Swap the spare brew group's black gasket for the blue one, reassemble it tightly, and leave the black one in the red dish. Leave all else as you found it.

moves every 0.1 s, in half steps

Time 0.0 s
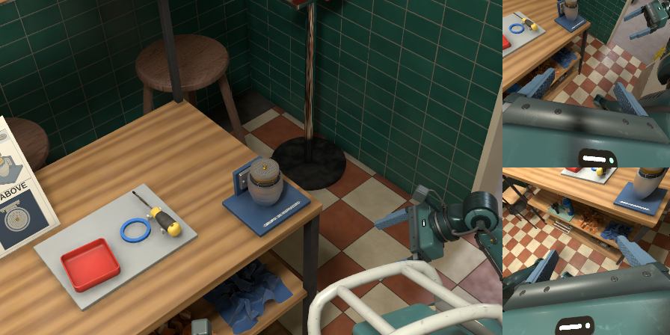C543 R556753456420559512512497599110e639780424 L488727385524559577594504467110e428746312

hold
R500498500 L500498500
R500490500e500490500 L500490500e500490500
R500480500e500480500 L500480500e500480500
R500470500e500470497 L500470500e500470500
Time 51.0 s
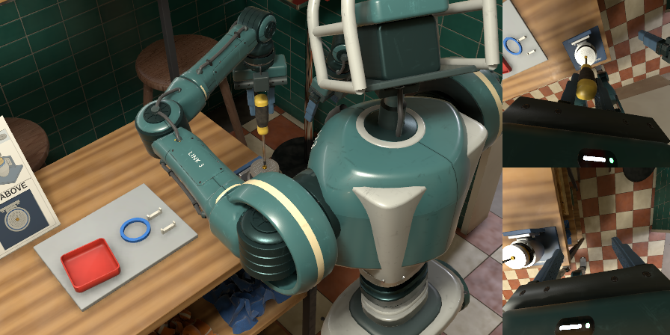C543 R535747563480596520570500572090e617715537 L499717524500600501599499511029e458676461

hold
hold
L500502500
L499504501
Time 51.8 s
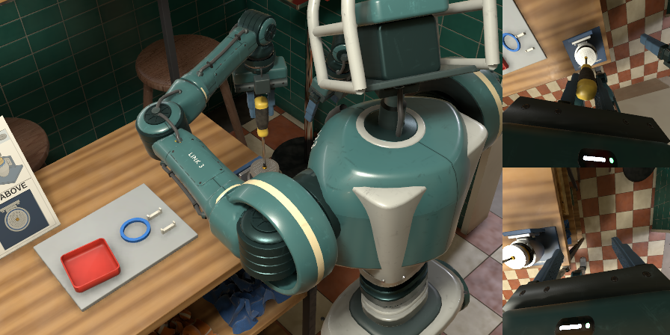C543 R535747563480596520570500572090e617715537 L498719524500600501598500522029e458677462

L500504500500404500500e501498499
L500504500499394501500
L500504500499390501500
L500504500499390501500
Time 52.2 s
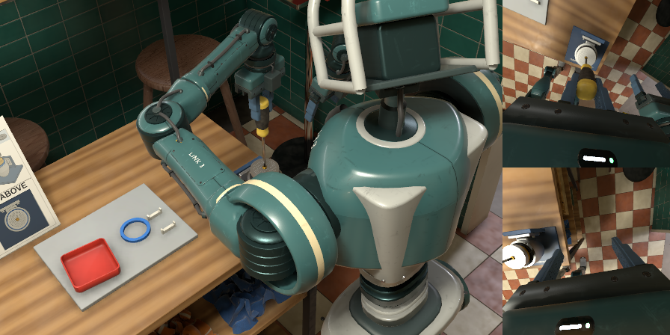C543 R535748563480596520570500572090e617715537 L499719524499600501556500583029e458677462

Re501500501 L500504500500388500500e501500501
L499504501500388500500
L499504501499388501500
L500504500499390501500
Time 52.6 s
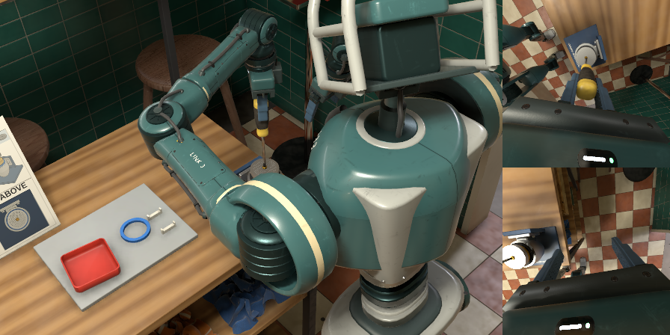C543 R535748563480596520570500572090e617715537 L499719524499600500477500597029e459678462

L500504500499390501500e500502500
L500504500500390500500
L500504500500390500500
L499504501499390501500
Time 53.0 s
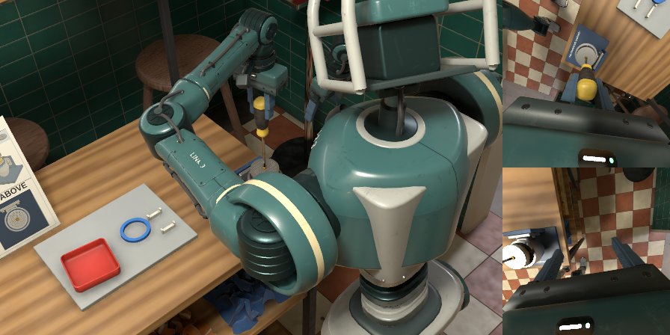C543 R535747563480596520570500572090e617715537 L498719524499600499413500549029e459678462

L499504501499390501500e500502500
L500504500500388500500
L499504499500388500500
L500504500500388500500e497500500
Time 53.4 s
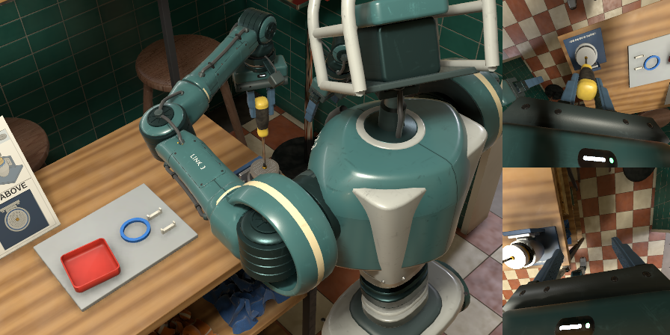C543 R535748563480596520570500572090e617715538 L498719524500600499405500470029e459679462

L500504500499388501500
L500504500499388501500
L499504501500390500500
L499504499500390500500
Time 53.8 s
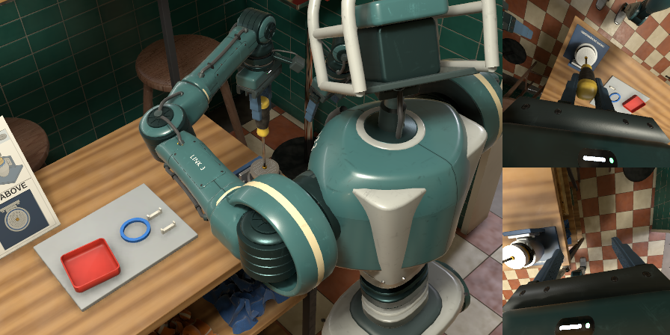C543 R535748563480596520570500572090e617715538 L498719524501600499458500409029e459680462

L499504499500398500500
L500502500500412500500e496502496
L500496500500450500500
L500488500500492500500
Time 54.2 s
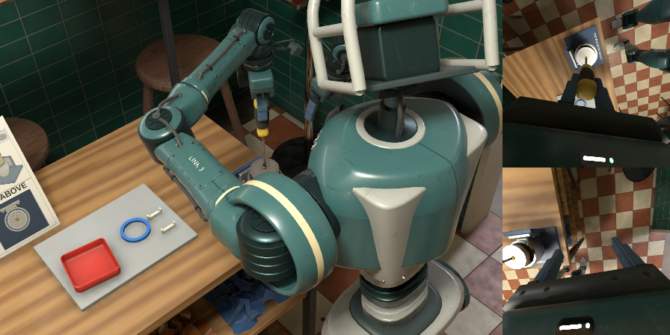C543 R535747563480596520570500572090e617715538 L498719524501600500517500401029e458680462

L500486500500536500500
L500492500500568500500
L500498500500590500500
L501500501500604500500
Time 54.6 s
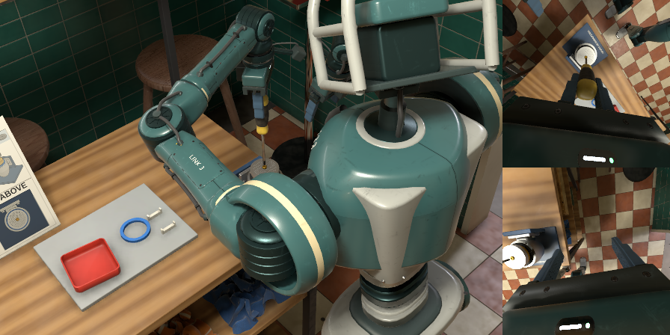C543 R535748563480596520570500572090e617715538 L498717524501600499473500404029e459679462

L501500501500610500500e501492501
L500500500500610500500
L500500500501608499500
L500500500501608499500
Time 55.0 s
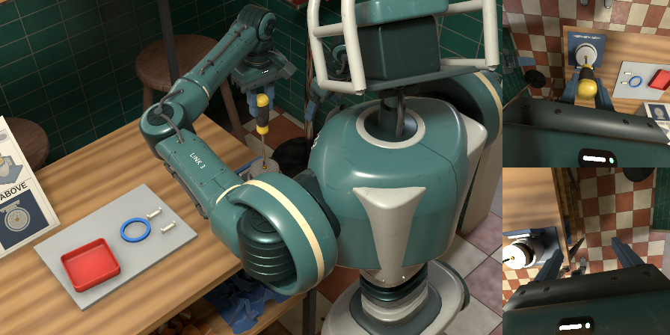C543 R535748563480596520570500572090e617715538 L498717524500600499411500455029e459678462

Re499500501 L500500500500610500500e501492501
L500500500500610500500
L500498500500610500500
L500498500500610500500
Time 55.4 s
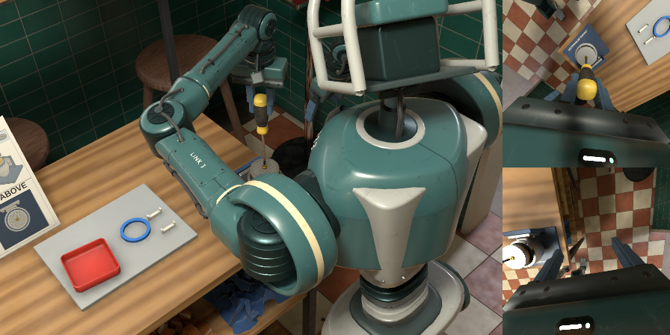C543 R535748563480596520570500572090e617715538 L498717524500600499406500534029e459678463

L500500500500610500500
L500500500500610500500e500494500
L501500499500610500500
L500500500501608499500
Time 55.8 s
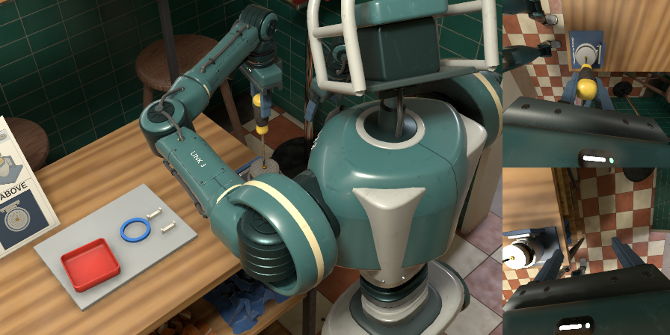C543 R535748563480596520570500572090e617715538 L499717524499600499462500593029e459677463

L500500500501608499500
L500500500500610500500e499494499
L500500500500610500500
L500498500501608499500
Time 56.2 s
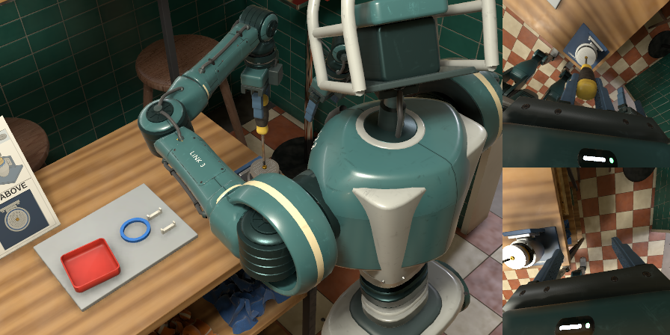C543 R535748563480596520570500572090e617715538 L498717524499600500542500591029e459677462

L500500500501610499500
L499500499500608500500e496494496
L500500500500596500500
L500498500501578499500
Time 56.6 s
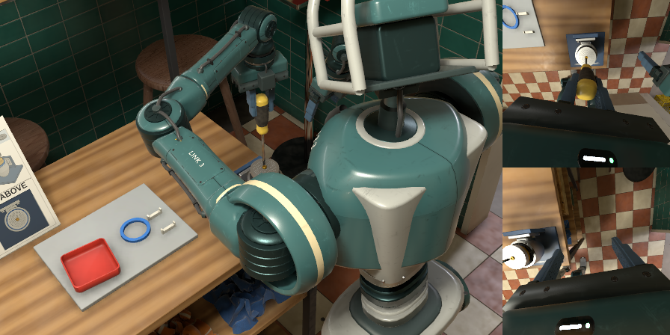C543 R535747563480596520570500572090e617715538 L498717524500600501594500535029e458676462

L500500500501550499500
L499500499500524500500
L500500500500510500500
hold
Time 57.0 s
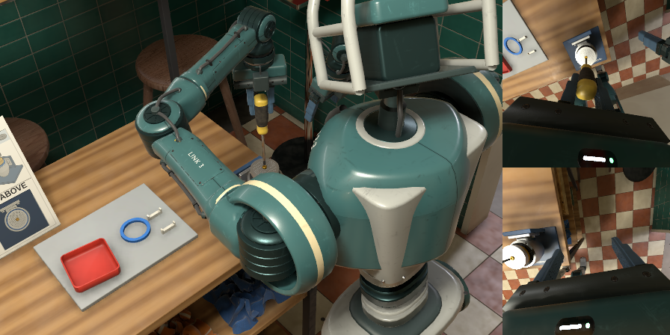C543 R535748563480596520570500572090e617715538 L498717524500600501599500510029e458676462

hold
hold
L500502500
L500506500
L500510500
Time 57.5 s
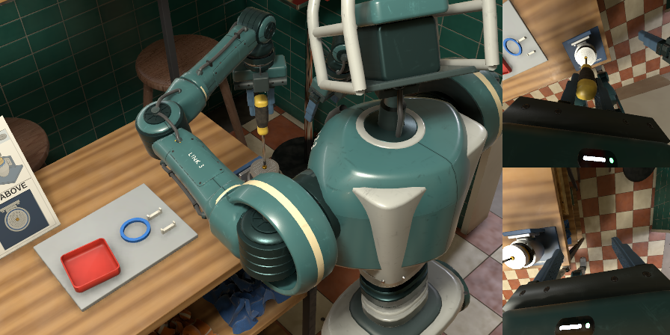C543 R535748563480596520570500572090e617715538 L498718524500600501599499510029e458677462

L499510499500494500500
L500506500500462500500
L500504500499428501500
L500504500499406501500e503500503
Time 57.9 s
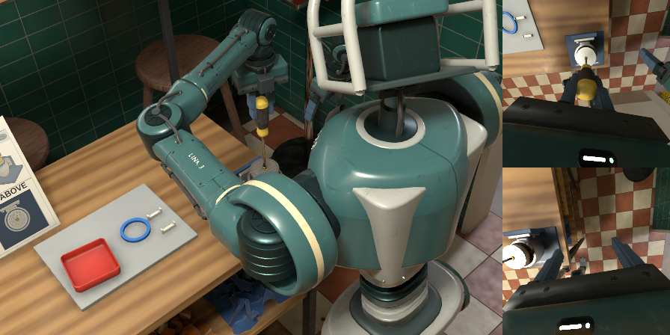C543 R535747563480596520570500572090e617715538 L498719524500600501589500545029e458678462

Re499506499 L500504500499394501500
L500504500500388500500
L500504500500390500500e501502501
L500504500499390501500
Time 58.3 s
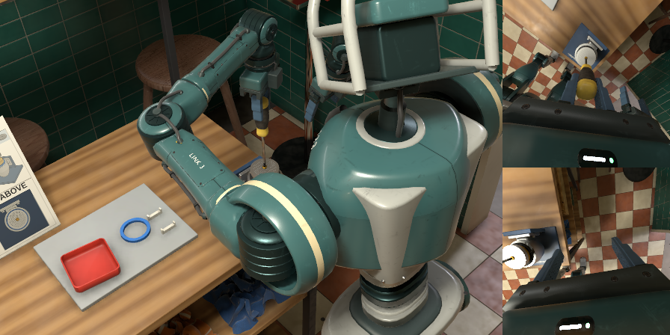C543 R535747563480596520570500572090e617715537 L498719524499600501528500596029e458678462

L500504500499388501500
Re501500501 L500504500500390500500e501502501
L499504501500390500500
L499504501500390500500
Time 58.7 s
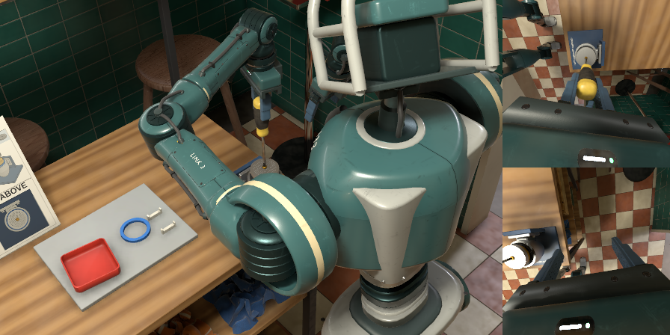C543 R535748562480596520570500572090e617715537 L498719524499600500448500586029e459678462

L500504500499388501500
L500504500499388501500e501500501
L500504500500390500500
L499504501500390500500
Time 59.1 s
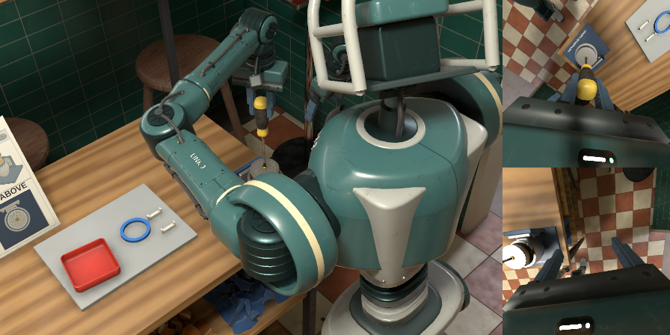C543 R535747563480596520570500572090e617715538 L498719524500600499402500520029e459679462

L499504501500392500500
L499504501499390501500e500502500
L500504500500390500500
L500504500500390500500
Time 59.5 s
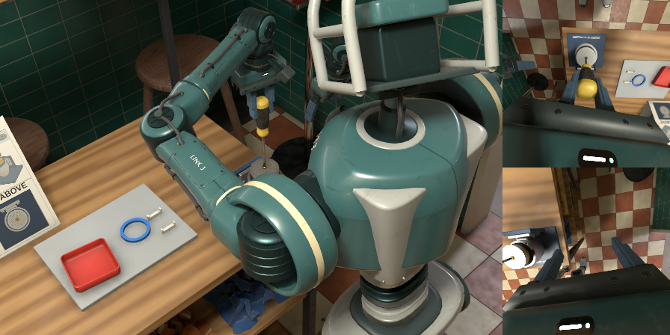C543 R535748563480596520570500572090e617715538 L498719524501600499419500442029e459680462

L500504500500390500500
L500504500499390501500
L500504500499390501500e499502499
L500504500500398500500
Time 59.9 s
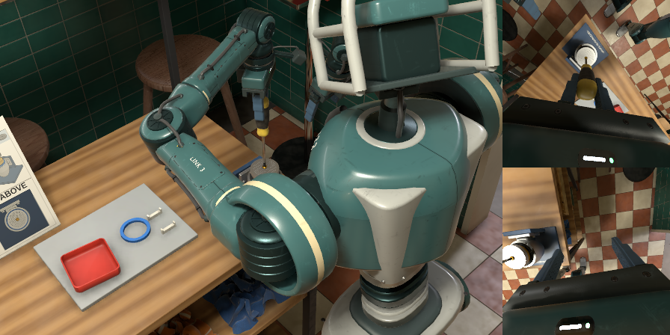C543 R535747563480596520570500572090e617715538 L498719524501600500487500401029e459681462

L499502499500412500500
L500496500500450500500e497496497
L500488500500494500500e496476499
L500488500500536500500e499470499
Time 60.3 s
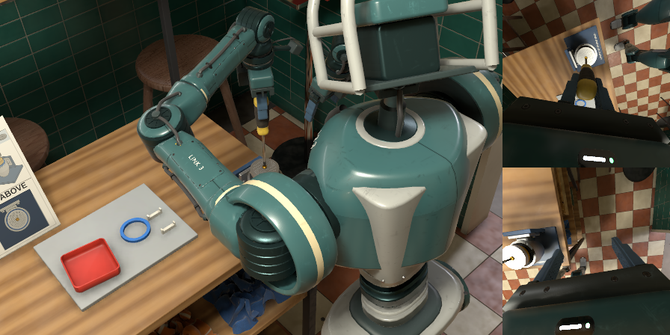C543 R535748563480596520570500572090e617715538 L498717524501600500512500401029e458679462

L499492501500568500500e501484501
L499498501500590500500e503496503
Re499504499 L500500500500604500500
L500500500500608500500
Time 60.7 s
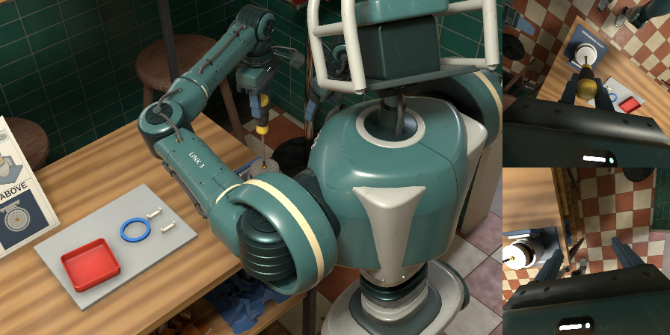C543 R535748563480596520570500572090e617715537 L498717524501600499445500416029e458677462

L500498500500608500500e503496503
L501498501501610499500
L501500499501610499500
L501500499500610500500
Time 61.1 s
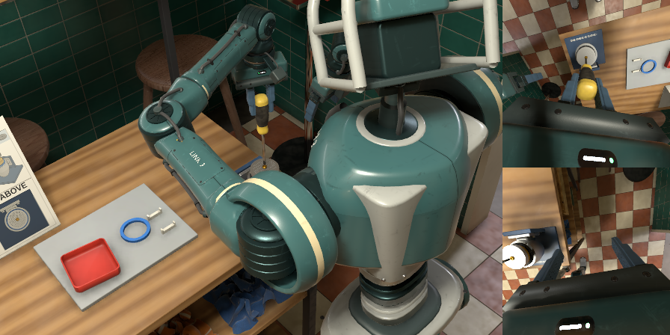C543 R535748563480596520570500572090e617715537 L498717524500600499401500483029e459677462

Re501500501 L500500500500610500500e501492501
L500500500500610500500
L500498500500610500500
L500500500500610500500
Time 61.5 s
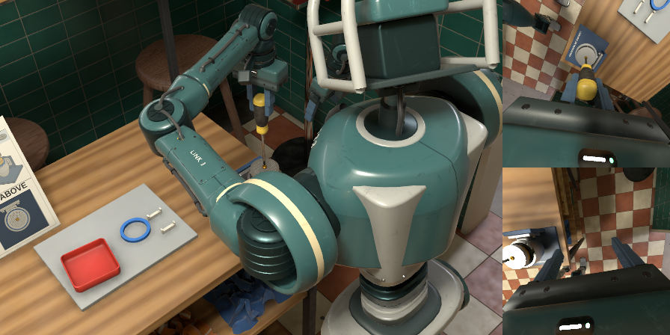C543 R535748563480596520570500572090e617715537 L498717524499600499421500562029e459676463

L500500500500608500500
L500500500501608499500e496496496
L500500500501610499500
L500498500500610500500
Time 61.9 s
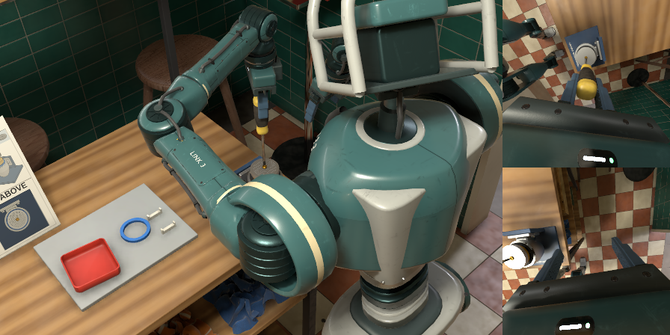C543 R535748563480596520570500572090e617716538 L498717524499600500491500600029e459676462

L500498500500610500500
L501500499500610500500e496496496
L500500500501608499500
L500500500501610499500
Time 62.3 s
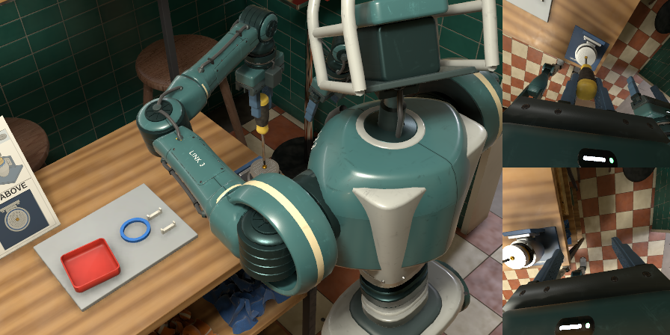C543 R535747563480596520570500572090e617715538 L498717524499600501567500574029e458676462

L500500500500608500500
L500498500500596500500
L500500500500578500500e499496499
L499500499501550499500
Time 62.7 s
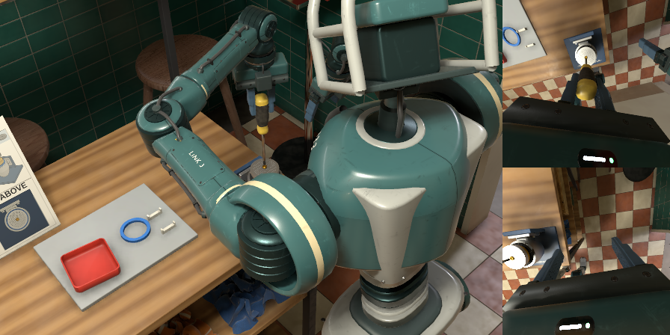C543 R535748563480596520570500572090e617715537 L498717524500600501598500518029e458676462

L499500499500524500500
L500498500500508500500
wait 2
L500500500500500500500
hold
L500502500
